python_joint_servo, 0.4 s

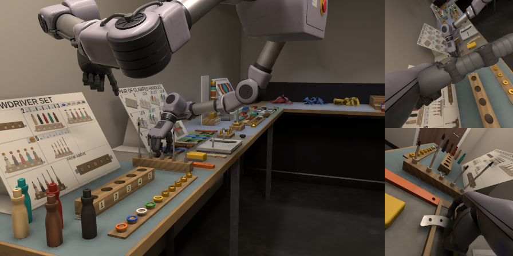R joints 19 -3 59 -145 79 86, 473 -41 860, 0 0 -100, 4 100 0, 10, tips 16 28 108, 22 62 110, 5 43 73, -11 40 64, -27 38 58. L joints 7 56 108 -103 86 137, 390 329 1117, -8 15 -99, -49 85 17, 75, tips 122 -2 33, 30 -143 97, 5 -41 64, -11 -38 59, -27 -36 55. Torso joints 763. Base. Camera -302 959 1196, 53 -83 -18, -84 -54 0
right.servo_j([0.336, -0.050, 1.028, -2.528, 1.371, 1.496])
right.gripper.move(0.010)
right.move_thumb(0.016, 0.028, 0.108)
right.move_index(0.022, 0.062, 0.110)
right.move_middle(0.005, 0.043, 0.073)
right.move_ring(-0.011, 0.040, 0.064)
right.move_little(-0.027, 0.038, 0.058)
left.servo_j([0.114, 0.972, 1.885, -1.789, 1.508, 2.397])
left.gripper.move(0.075)
left.move_thumb(0.122, -0.002, 0.033)
left.move_index(0.030, -0.143, 0.097)
left.move_middle(0.005, -0.041, 0.064)
left.move_ring(-0.011, -0.038, 0.059)
left.move_little(-0.027, -0.036, 0.055)
torso.move(0.763)
base.move(0.000, 0.000, 0.000)

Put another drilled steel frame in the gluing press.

right.servo_j([0.331, -0.051, 1.064, -2.532, 1.397, 1.514])
right.gripper.move(0.000)
right.move_thumb(0.016, 0.034, 0.106)
right.move_index(0.022, 0.054, 0.107)
right.move_middle(0.005, 0.043, 0.069)
right.move_ring(-0.011, 0.041, 0.061)
right.move_little(-0.027, 0.038, 0.055)
left.move_thumb(0.122, -0.001, 0.032)
left.move_index(0.031, -0.143, 0.097)
left.move_ring(-0.011, -0.037, 0.059)
left.move_little(-0.027, -0.035, 0.055)
